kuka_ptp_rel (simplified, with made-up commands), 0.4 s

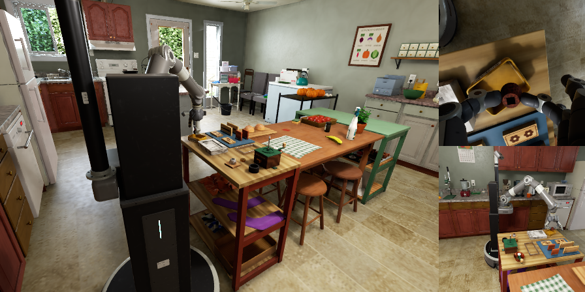R joints 26 44 -19 86 13 52 -62, 596 -401 866, 19 -3 -98, 97 -15 19, 29, tips 0 -28 159, 30 95 176, 0 24 161, -30 95 176. Torso joints 709. Base. Camera -796 77 1362, 83 -40 -38, -42 -91 3

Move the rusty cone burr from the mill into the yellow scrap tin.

PTP_REL {A1 1.20, A2 1.24, A3 1.30, A4 -0.87, A5 0.00, A6 -0.38, A7 -2.50}
GRIP(14.7)
